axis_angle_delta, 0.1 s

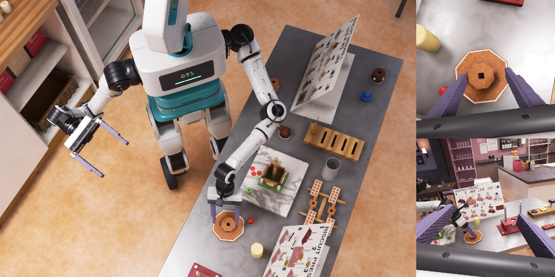R 350 -340 395, 82 56 -16, 51 -82 -27, 128. L 586 -24 55, 35 -15 -92, -40 -92 0, 77. Base. Camera 1089 -139 1725, -46 9 -88, 32 95 -7

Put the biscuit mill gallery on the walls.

right position: 0.0 0.0 0.0
left position: 0.0 0.0 -0.2; rotation: -0.02 -0.99 0.15 0.2
base: 0.0 0.0 0.0
